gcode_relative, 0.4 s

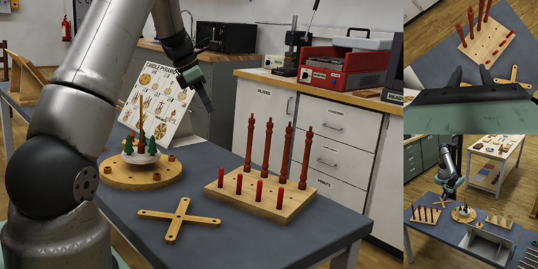R 560 326 241, 43 -25 -87, -51 -86 0, 42. Base. Camera -90 -484 494, 58 75 -31, 80 -60 5

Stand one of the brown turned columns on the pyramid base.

G91 G1 X85.8 Y-25.5 Z3.3 A4.3 B7.7 C0.4 S41.6
